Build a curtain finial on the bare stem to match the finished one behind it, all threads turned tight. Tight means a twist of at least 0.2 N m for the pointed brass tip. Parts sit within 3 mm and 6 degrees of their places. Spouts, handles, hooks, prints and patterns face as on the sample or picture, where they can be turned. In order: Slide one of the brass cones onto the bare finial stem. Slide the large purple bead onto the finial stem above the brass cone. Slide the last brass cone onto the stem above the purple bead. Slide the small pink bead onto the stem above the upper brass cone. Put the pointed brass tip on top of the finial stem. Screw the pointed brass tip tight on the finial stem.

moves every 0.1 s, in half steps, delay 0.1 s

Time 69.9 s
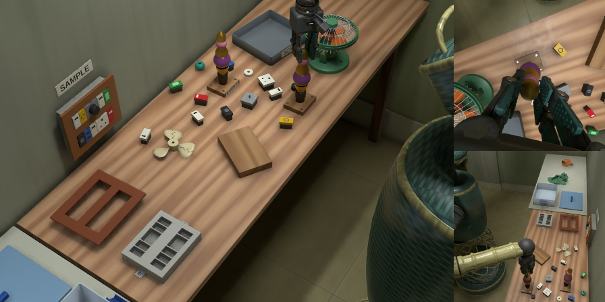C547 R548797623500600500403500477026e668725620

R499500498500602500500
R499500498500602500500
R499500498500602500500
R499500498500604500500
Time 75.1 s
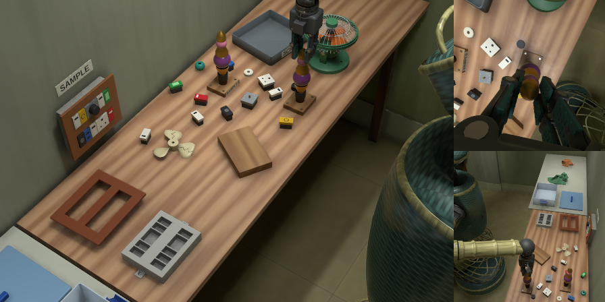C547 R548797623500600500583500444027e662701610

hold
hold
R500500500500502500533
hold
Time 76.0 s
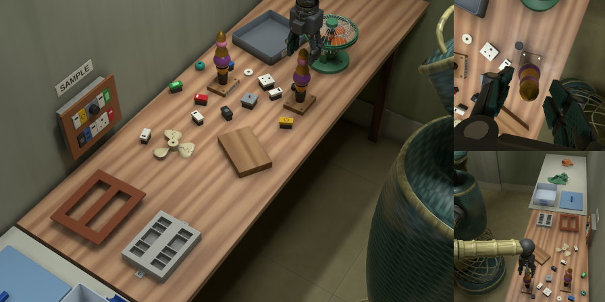C547 R548797623500600500580500440059e661700610

R499470498500494500500
R501442497500488500500
R505424491500484500500
R510422483500482500500
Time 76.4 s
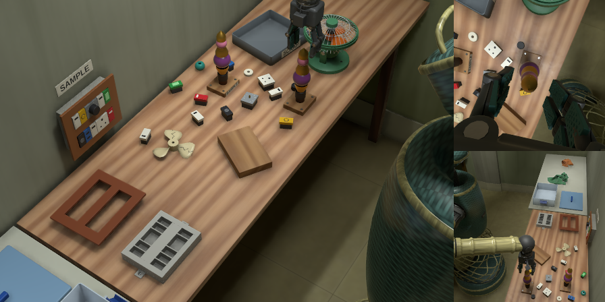C547 R549789623500600500583500444059e663699609

R521430467500480500500e538496488
R534442453500480500500e548506490
R536460452500484500500e548524499
R530476459499486498500e537536510
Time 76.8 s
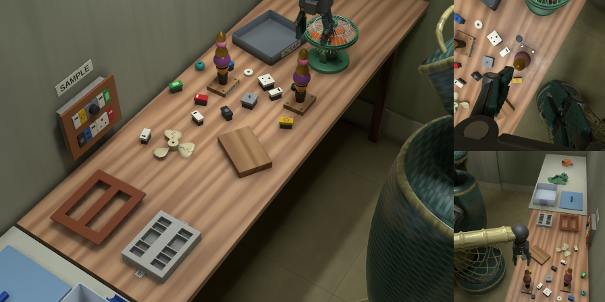C547 R554774615499600500590501457059e672698606

R517492478e519526509
R504498494e504510505
hold
hold
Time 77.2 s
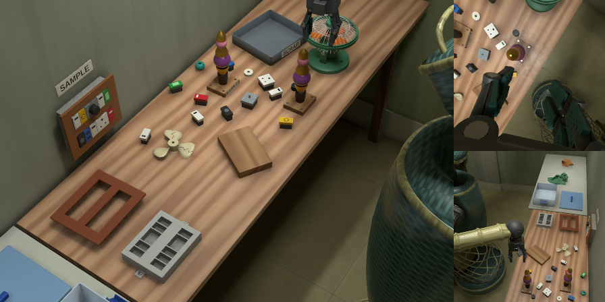C547 R557772611500600500592500462059e677703607

hold
hold
R499500498
hold
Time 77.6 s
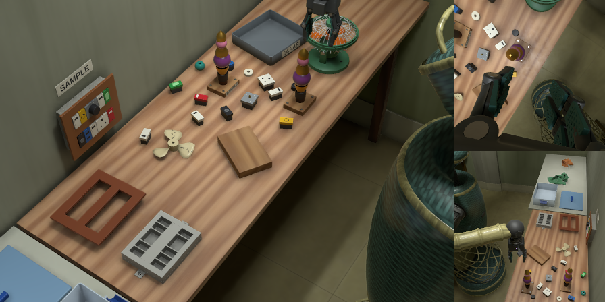C547 R557772611500600500592500461059e677703607

hold
hold
hold
hold
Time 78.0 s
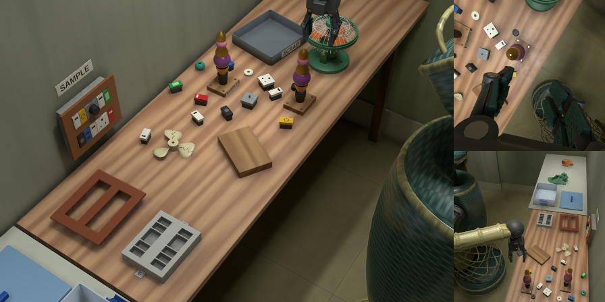C547 R557772611500600500592500461059e677703607

done
